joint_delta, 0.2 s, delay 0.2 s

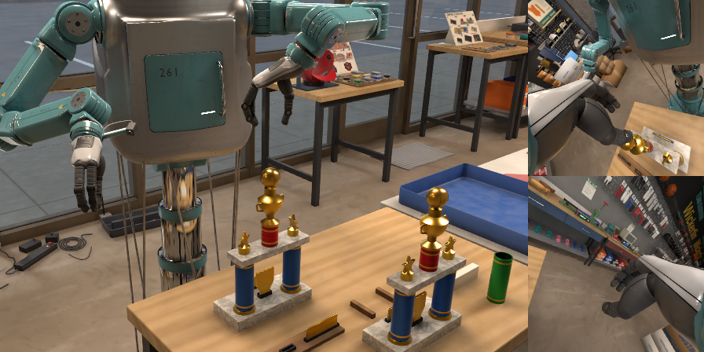R joints 4 43 -25 134 -6 -81 65, 423 -280 321, 34 -3 -94, 88 -34 33, 34, tips 15 22 124, 21 71 125, 4 72 125. L joints 93 42 -89 100 122 -70 -56, 392 105 445, 0 0 -100, 33 95 0, 50, tips 15 -14 125, 21 -79 126, 4 -79 125. Torso joints 520. Base. Camera 1491 -384 781, -85 37 -36, 39 92 1

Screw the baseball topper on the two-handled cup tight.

done
